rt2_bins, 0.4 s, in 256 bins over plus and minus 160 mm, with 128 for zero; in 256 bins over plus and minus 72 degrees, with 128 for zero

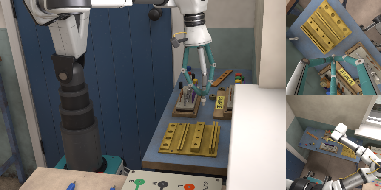R 556 -249 107, 11 -8 -99, -32 94 -12, 3, tips 0 -6 199, 7 4 201, -8 5 201. Base. Camera 668 -1287 569, -25 88 -41, 97 25 -7

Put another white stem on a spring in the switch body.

0 98 183 138 130 129 132 255 128 128 128 128 128 128 128 128 128 128 128 128
